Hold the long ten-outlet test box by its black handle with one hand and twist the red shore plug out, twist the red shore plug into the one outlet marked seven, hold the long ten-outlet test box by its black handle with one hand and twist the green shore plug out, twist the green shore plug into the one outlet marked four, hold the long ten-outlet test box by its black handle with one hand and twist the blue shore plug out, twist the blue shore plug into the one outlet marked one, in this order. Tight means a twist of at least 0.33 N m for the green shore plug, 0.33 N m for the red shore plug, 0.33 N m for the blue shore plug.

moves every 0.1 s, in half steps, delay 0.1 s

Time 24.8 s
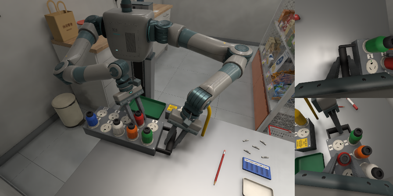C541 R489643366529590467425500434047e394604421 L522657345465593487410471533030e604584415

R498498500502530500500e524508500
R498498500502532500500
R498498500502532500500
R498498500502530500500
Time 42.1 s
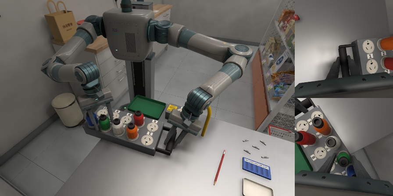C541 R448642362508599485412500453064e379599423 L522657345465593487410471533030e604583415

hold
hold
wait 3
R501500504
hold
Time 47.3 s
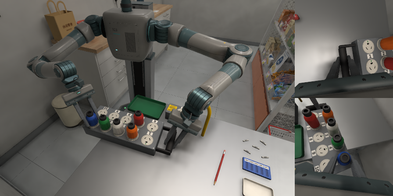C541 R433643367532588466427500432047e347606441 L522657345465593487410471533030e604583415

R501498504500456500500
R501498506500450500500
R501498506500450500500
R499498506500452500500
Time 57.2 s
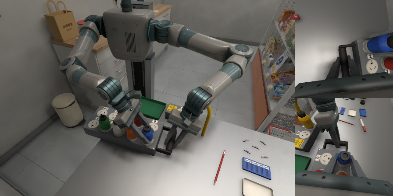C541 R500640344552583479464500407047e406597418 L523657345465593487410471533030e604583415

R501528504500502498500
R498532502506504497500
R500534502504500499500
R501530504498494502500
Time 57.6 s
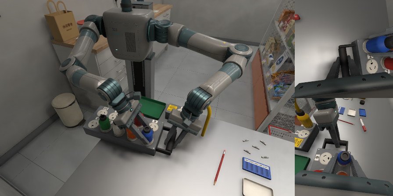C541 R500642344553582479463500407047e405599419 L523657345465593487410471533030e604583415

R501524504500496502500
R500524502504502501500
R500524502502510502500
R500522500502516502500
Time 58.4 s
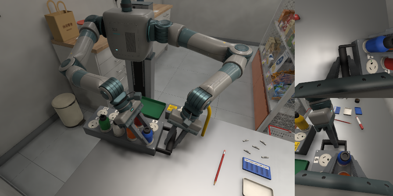C541 R500642343550582472451500413047e403599419 L523657345465593487410471533030e604583415

R500502500502524502500
hold
R500502502
hold
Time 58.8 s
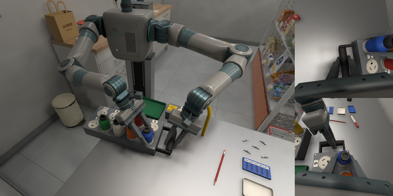C541 R500642343547582468444500417047e403599419 L523657345465593487410471533030e604583415

hold
R500500502500514502500
R498498500502526502500
R498498500502536502500
R498498500502538502500
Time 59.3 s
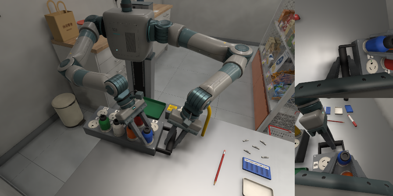C541 R499642343544582464437500422047e402599419 L523657345466593487410471533030e604583415

R498498500502534502500
R498496500502528502500
R498492500500522500500
R498490500500516500500
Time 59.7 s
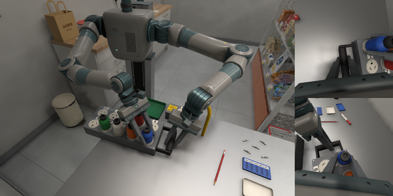C541 R499642343538583459427500432047e404598419 L523657345465593487410471533030e604583415

R498488502
hold
hold
R498488502500508500517
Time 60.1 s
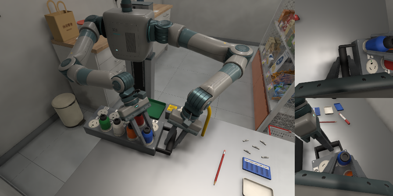C541 R499642343537583458425500434047e404598418 L522657345465593487410471534030e604583415

hold
hold
hold
R498496500
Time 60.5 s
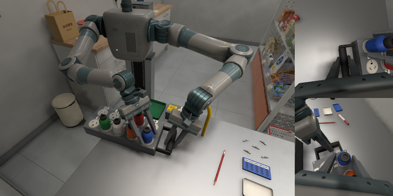C541 R499641343536583457423500436064e405597418 L523657345465593487410471534030e604583415

R498478502
R498452502
R499418504
R497394505
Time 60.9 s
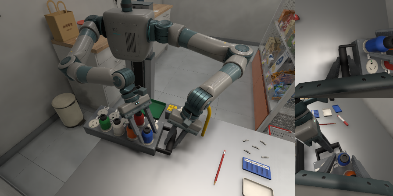C541 R499635342536583457423500437064e405594418 L523657345465593487410471534030e604583415

R485382517500502500500
R469382532500504500500 L500498502
R448396552500508500500 L514498498
R433410567500510500500 L531498491500502500500
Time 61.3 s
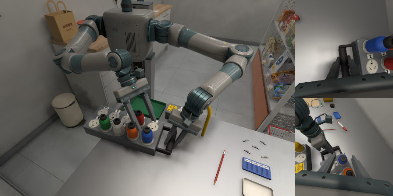C541 R495616346535583456421500438064e400583417 L523657345465593487410471534030e604583415

R424420578500512500500 L554498482
R423424581500514500500 L573496475500502500500
R428430576500512500500 L584496471
R433438569500512502500 L588496468500500500500
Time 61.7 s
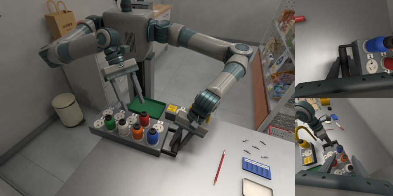C541 R483603359532582452417500444064e387577419 L532657341464593489412470536030e606583418

R449454554502508502500 L586496469
R464468537502506502500 L582496469
R479482520 L578496472500498498500
L572496473
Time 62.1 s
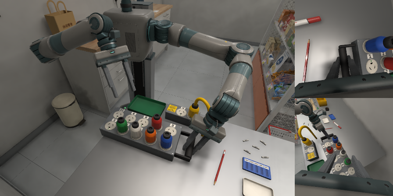C541 R476596366529582451415499448064e381573420 L545657336464593489412470537030e607584420

L559496479
L542496484498498498500
hold
L506496499
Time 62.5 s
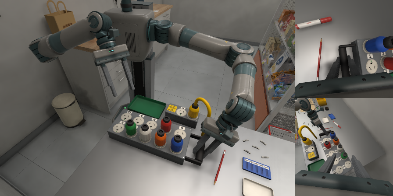C541 R476596366529583452415500448064e380572420 L553657333463592489412470537030e607584420

L498496502
hold
hold
hold
hold
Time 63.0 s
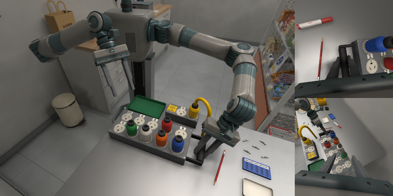C541 R476596366529583452415500448064e380572420 L554657333464592489412470537030e608584420

R499498504
L498496502500500498522
hold
hold
L498498502
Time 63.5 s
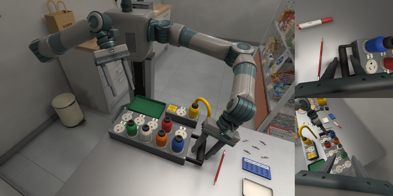C541 R476596366529583452415500448064e380572420 L553657333464593489412470537052e608584420

L503488504
L509470506
L518442509
L524414512
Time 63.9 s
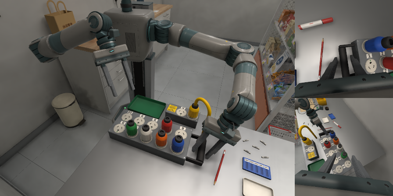C541 R476596366529583452415500448064e380572420 L555653333464593489412471537052e608583421

L524394512
L520382509
Re506502499 L509376506e497466496
L503372504
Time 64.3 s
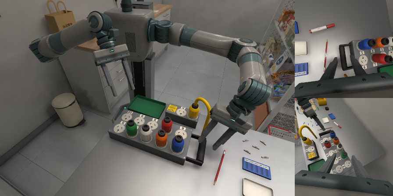C541 R476596366529583452415500448064e380572420 L558638334464593488412471537052e610579423

L498376502
L498386502
L498406502
L499432504
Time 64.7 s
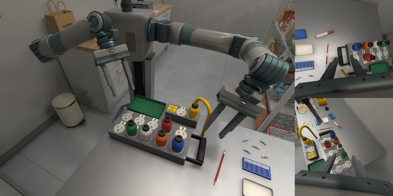C541 R476596366529583452415500448064e380573420 L559618334464593489412471537052e609574422

L499458504
hold
L498490502
L498496502
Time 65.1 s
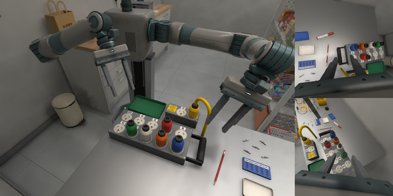C541 R476596366529583452415500448064e380573420 L559611335464593489412471537052e608571420

hold
hold
hold
hold
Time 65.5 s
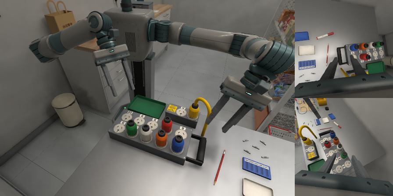C541 R476596366529583452415500448064e380573420 L559611335464593489412471537052e608571420

hold
hold
hold
hold
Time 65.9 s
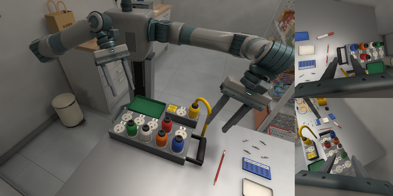C541 R476596366529583452415500448064e380573420 L559611335464593489412471537052e608571420

done
